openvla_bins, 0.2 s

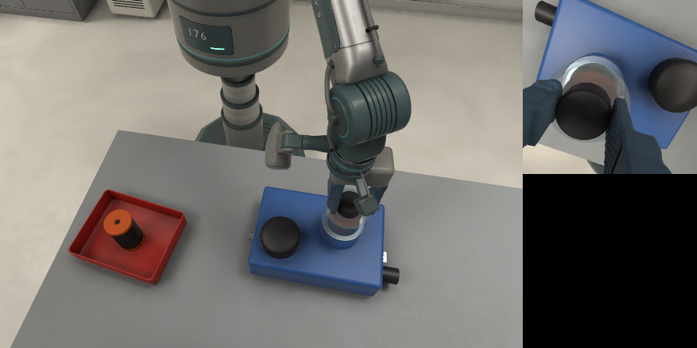R 133 52 660, 3 52 85, -100 -6 7, 43. Base. Camera 790, -3 -52 -85

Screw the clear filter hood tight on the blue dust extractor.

128 128 128 129 130 132 94 128 128 128
